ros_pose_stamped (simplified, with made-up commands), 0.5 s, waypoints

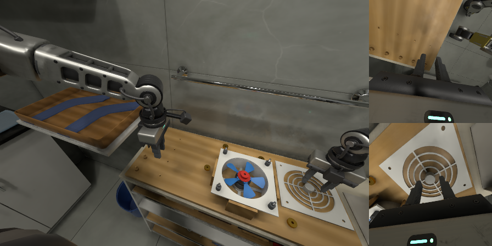R 501 -303 863, 0 0 -100, -32 -95 0, 42. L 370 208 970, 0 0 -100, -99 -12 0, 24. Base. Camera 120 30 1327, 73 27 -63, 35 -94 0
right_pose: {position: {x: 0.5006, y: -0.3027, z: 0.8628}, orientation: {x: 0.987, y: -0.160, z: 0.000, w: 0.001}}
right_gripper: {position: 0.0423}
left_pose: {position: {x: 0.3697, y: 0.2081, z: 0.9703}, orientation: {x: 0.748, y: -0.664, z: -0.001, w: 0.001}}
left_gripper: {position: 0.0242}
base: {forward: 0.0000, left: 0.0000, turn_left: 0.000}

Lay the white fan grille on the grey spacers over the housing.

right_pose: {position: {x: 0.5007, y: -0.3006, z: 0.8369}, orientation: {x: 0.987, y: -0.160, z: 0.000, w: 0.001}}
